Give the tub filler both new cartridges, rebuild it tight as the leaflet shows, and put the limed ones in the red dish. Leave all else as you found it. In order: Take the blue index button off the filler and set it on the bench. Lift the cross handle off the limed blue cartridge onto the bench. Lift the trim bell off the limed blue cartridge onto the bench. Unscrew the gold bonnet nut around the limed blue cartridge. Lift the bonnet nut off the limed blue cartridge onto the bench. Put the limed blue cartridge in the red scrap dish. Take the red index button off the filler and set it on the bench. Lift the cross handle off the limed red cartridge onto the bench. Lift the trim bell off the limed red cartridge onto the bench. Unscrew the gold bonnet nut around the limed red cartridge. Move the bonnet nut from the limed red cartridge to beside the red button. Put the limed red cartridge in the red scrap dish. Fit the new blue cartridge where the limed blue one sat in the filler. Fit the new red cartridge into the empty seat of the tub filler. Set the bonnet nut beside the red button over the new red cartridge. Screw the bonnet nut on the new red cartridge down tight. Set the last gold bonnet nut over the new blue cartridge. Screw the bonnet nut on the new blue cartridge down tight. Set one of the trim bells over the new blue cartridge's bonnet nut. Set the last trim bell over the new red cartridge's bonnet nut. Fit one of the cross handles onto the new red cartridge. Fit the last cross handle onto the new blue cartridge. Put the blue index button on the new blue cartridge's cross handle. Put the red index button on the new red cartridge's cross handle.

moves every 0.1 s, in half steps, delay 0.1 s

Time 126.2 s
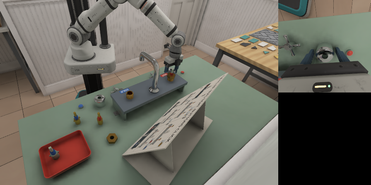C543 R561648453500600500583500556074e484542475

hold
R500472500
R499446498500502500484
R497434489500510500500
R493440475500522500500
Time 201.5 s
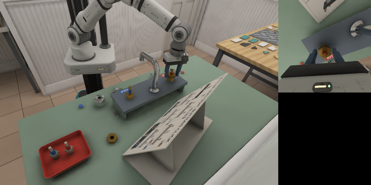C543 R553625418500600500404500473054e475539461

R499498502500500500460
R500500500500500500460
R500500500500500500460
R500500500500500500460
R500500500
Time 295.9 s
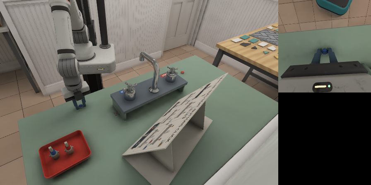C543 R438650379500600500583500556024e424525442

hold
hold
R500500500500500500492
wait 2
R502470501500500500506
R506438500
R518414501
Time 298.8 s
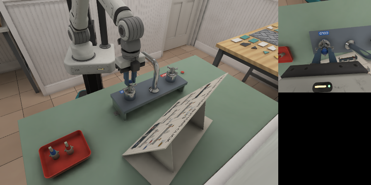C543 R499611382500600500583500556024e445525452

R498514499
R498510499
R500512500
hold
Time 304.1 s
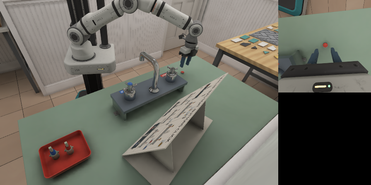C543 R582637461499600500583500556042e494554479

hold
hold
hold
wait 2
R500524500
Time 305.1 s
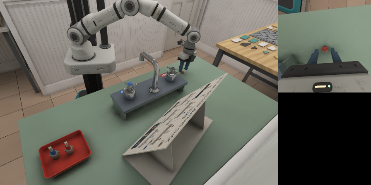C543 R582646461499600500583500556042e496557479

hold
hold
R500498500500500500492
hold
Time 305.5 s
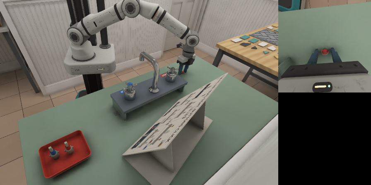C543 R582650461500600500583500556042e497558479

hold
R500500500500500500492
hold
R500500500500500500492
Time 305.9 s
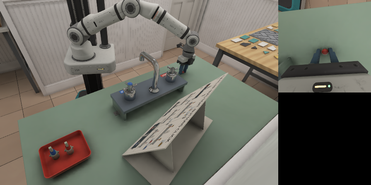C543 R582650461499600500583500556028e497559479

R500498500
R500498500500500500492
hold
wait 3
R500474500500500500506
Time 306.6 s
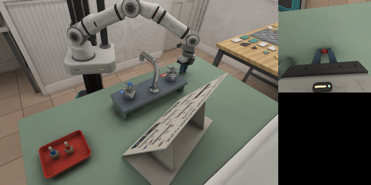C543 R582650461499600500583500556023e497559479

R499446498
R492420491
R485410481
R476410468
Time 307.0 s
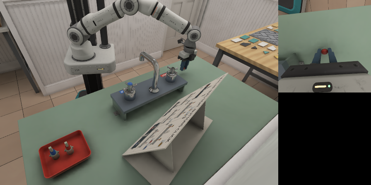C543 R582640460500600500583500556024e495555479

R468416455500500500500
R461426444
R457434437
R452444431
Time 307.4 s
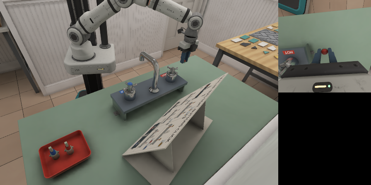C543 R575622451500600500583500556024e487545476

R447454425
R446464423
R445472420
R444480422
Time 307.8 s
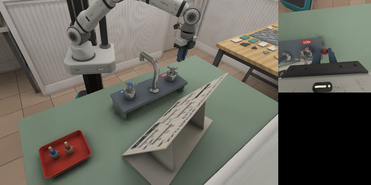C543 R565612436500600500583500556024e479539470

R447488427
R461498444
R476508463
R488506484
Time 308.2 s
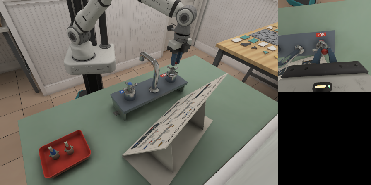C543 R555609422500600501583500556024e473536464

R495502494
hold
hold
hold
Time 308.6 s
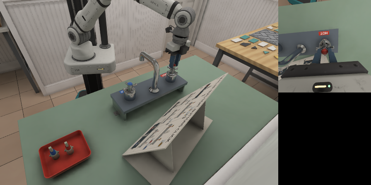C543 R552610418500600500583500556024e472536463

R499508502500500500492
R500516500
R502518501
R500514500
R499510502
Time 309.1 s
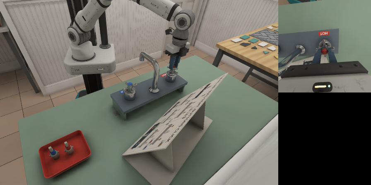C543 R552612418500600500583500556024e473536463

R500512500
R500512500
hold
hold
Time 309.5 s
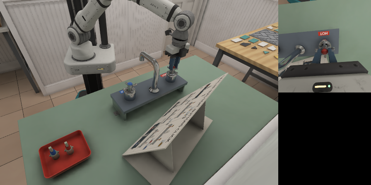C543 R553613418500600500583500556023e473536463

R500502500
R500496500
hold
R498494499
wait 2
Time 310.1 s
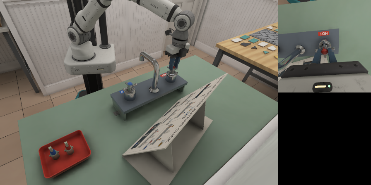C543 R553613418500600501583500556023e473536463

R500498500
R500500500500500500519
hold
hold
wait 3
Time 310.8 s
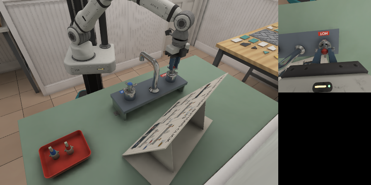C543 R553613418500600501583500556027e473536463

hold
hold
hold
hold
R498472501500500500540
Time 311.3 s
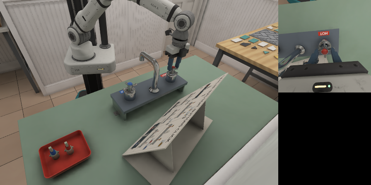C543 R553613418500600501583500556042e473536463

R496442505500500500540
R489416515498500499540
R484408526500500500540
R477404535500500500540
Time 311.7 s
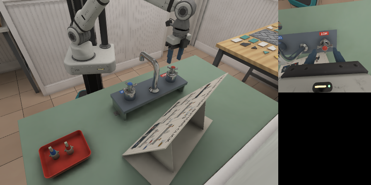C543 R551600420500600500583500556061e471534464

R474410538500500500540
R477428535499500502536
R484448526
R492474512
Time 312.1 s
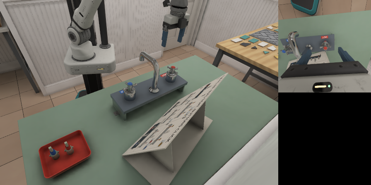C543 R546583428500600500583500556097e464527470

R497490503
hold
hold
hold
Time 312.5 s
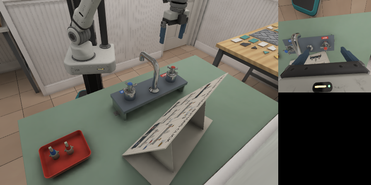C543 R545581429500600500583500556110e463525471

hold
hold
hold
hold
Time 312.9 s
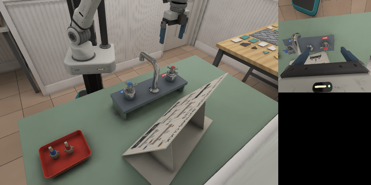C543 R545581429500600500583500556110e463526471

hold
hold
hold
hold
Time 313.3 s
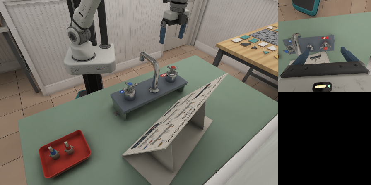C543 R545581429500600500583500556110e463526471

done
